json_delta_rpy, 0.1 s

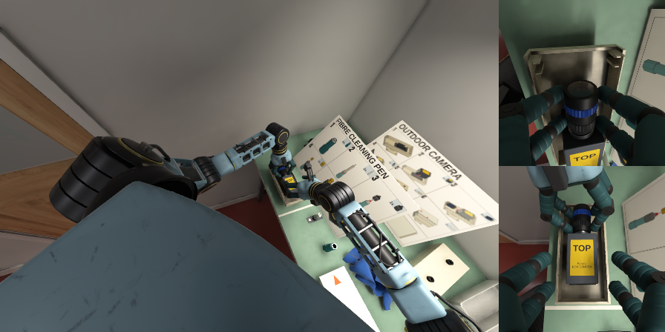R 441 74 149, 31 48 -82, 84 -54 0, 62, tips 19 -39 131, 19 39 131, -19 39 131, -19 -39 131. L 499 163 82, 4 -29 -96, 82 -54 20, 30, tips 19 22 130, 19 -24 131, -19 -24 131, -19 22 131. Base. Head 39 59. Camera 108 45 749, 40 33 -86, 63 -78 0

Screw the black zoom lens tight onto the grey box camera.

{"left": {"grip": 0.35, "thumb": {"thumb_x": 0.0, "thumb_y": 2.8, "thumb_z": 0.1}, "index": {"index_x": 0.0, "index_y": -2.4, "index_z": 0.1}, "middle": {"middle_x": 0.0, "middle_y": -2.3, "middle_z": 0.1}, "ring": {"ring_x": 0.0, "ring_y": 2.8, "ring_z": 0.1}}}
